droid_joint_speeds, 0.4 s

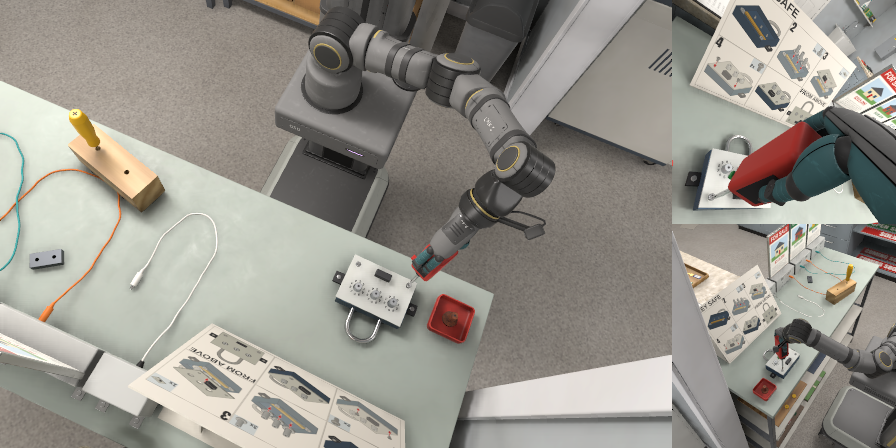R joints -86 79 -117 62 64 94 46, 447 340 227, 1 1 -100, 84 -54 0, 36, tips 8 16 107, 18 64 107, 3 65 108. Torso joints 527. Base. Camera 779 216 990, -39 -7 -92, -39 92 9

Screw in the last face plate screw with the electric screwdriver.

[-0.04, 0.07, 0.05, 0.09, 0.01, -0.07, 0.01, 0.74, 0.000, 0.000, 0.000, 0.000, 0.000, 0.000, 0.000, 0.000, 0.000, 0.000, 0.000, 0.000, 0.000]
